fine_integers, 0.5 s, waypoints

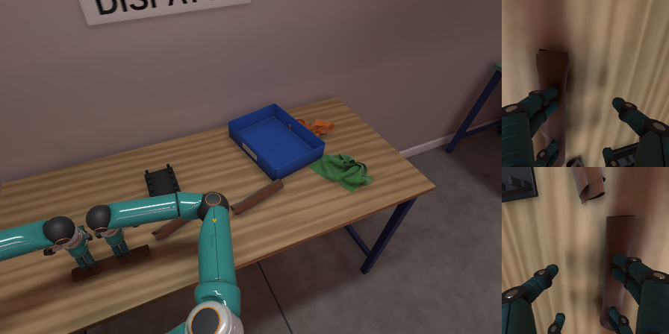R 522 -40 61, 31 1 -95, -95 -2 -31, 79, tips 0 -49 145, 12 48 146, -12 48 147. L 523 62 61, 30 1 -95, 95 2 30, 80, tips 0 49 145, 12 -48 147, -12 -48 146. Base. Camera -136 -221 977, 63 -28 -72, -39 -92 1
52173,-4030,6125,-20749,20271,-3177,7945,0,-4877,14542,1151,4774,14644,-1152,4783,14653,52257,6203,6127,20316,20865,3260,7953,0,4869,14531,1152,-4830,14661,-1151,-4758,14642,0,0,0

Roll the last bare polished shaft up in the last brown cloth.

53793,-3969,5972,-20720,20249,-3212,7942,0,-4901,14541,1151,4759,14661,-1151,4770,14692,53858,6216,6066,20302,20866,3271,7965,0,4894,14529,1152,-4848,14660,-1151,-4803,14659,1,-16,0
